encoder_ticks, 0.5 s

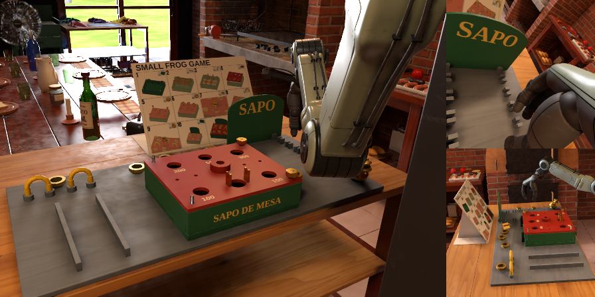R joints 18 23 91 -8 -78 12, 692 -208 133, 0 0 -100, 86 -52 0, 39, tips 19 27 149, 30 85 150, 8 85 150, -13 48 79. Torso joints 830. Base. Camera -285 308 522, 88 -27 -39, -28 -96 3
2251,2313,3084,1954,1158,2186,39,19,27,149,30,85,150,8,85,150,-13,48,79,830,0,0,2048

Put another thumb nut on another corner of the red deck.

2377,2357,2969,2178,1223,1844,38,19,27,149,30,84,150,8,85,150,-13,48,79,830,0,0,2048
